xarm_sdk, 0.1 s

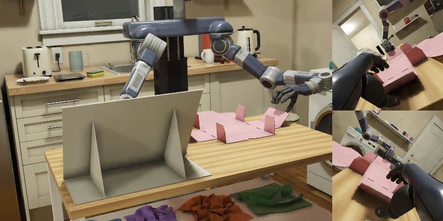R 490 -253 74, -8 58 -81, 1 81 58, 73, tips 15 4 124, 21 91 125, 4 93 125, -12 94 121, -28 95 107. L 499 259 72, -10 -62 -78, 1 78 -62, 73, tips 15 -4 125, 21 -92 126, 4 -93 125, -12 -94 122, -27 -87 110. Base. Camera 1920 -873 494, -90 37 -23, 39 92 -5
right.set_servo_cartesian([490.5, -253.2, 73.8, 144.4, -4.4, -177.9])
right.set_gripper_position(649)
right.move_thumb(15.2, 3.9, 124.3)
right.move_index(20.6, 91.5, 125.2)
right.move_middle(4.0, 92.9, 125.0)
right.move_ring(-12.4, 93.6, 121.4)
right.move_little(-27.8, 94.8, 107.1)
left.set_servo_cartesian([498.6, 258.9, 71.6, -141.6, -3.9, 175.9])
left.set_gripper_position(650)
left.move_thumb(14.7, -4.2, 124.7)
left.move_index(20.9, -92.1, 126.0)
left.move_middle(4.2, -93.3, 125.0)
left.move_ring(-12.4, -94.5, 121.6)
left.move_little(-26.9, -87.2, 109.8)
base.move(0.0, 0.0, 0.0)

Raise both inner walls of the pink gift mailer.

right.set_servo_cartesian([491.0, -236.3, 52.0, 143.3, -4.0, -177.7])
right.set_gripper_position(447)
right.move_thumb(15.2, 17.1, 124.3)
right.move_index(20.6, 79.3, 125.3)
right.move_middle(4.0, 80.8, 125.0)
right.move_ring(-12.4, 81.4, 121.4)
right.move_little(-27.8, 83.3, 109.1)
left.set_servo_cartesian([498.2, 243.7, 49.4, -140.0, -3.5, 175.8])
left.set_gripper_position(482)
left.move_thumb(14.7, -16.1, 124.7)
left.move_index(20.9, -83.0, 125.6)
left.move_middle(4.2, -81.2, 125.0)
left.move_ring(-12.4, -82.3, 121.6)
left.move_little(-27.5, -78.8, 109.2)
base.move(0.0, -0.1, 0.0)
